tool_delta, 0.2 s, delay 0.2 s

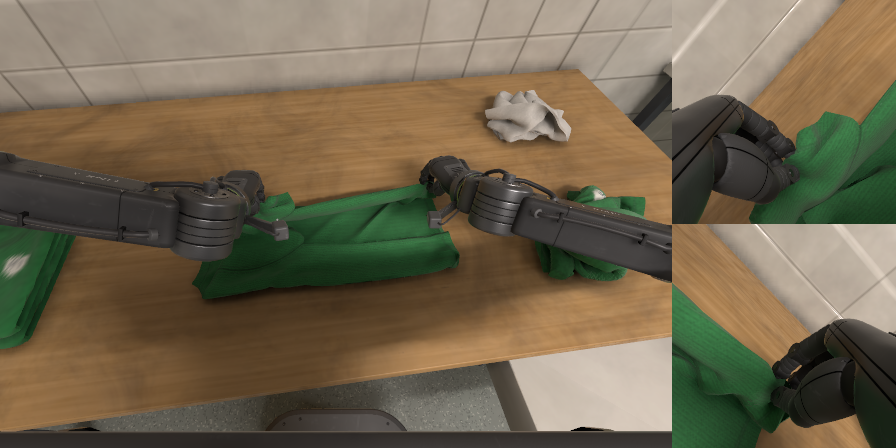R 184 483 424, -5 93 36, -21 -36 91, 0, tips 12 41 101, 21 48 106, 3 49 106, -10 42 102, -23 43 92. L -137 440 341, -3 97 24, 0 24 -97, 0, tips 12 -39 102, 19 -49 106, 4 -48 105, -10 -41 102, -24 -43 92. Base. Head 0 55. Camera 1334, 0 82 57, 100 0 0

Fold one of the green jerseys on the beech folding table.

R501487504495500503500t505521487i496483492m501489495r500500500 L503529521500500502500t504476486i497520491m500509496r500500500l500499500 B500500500
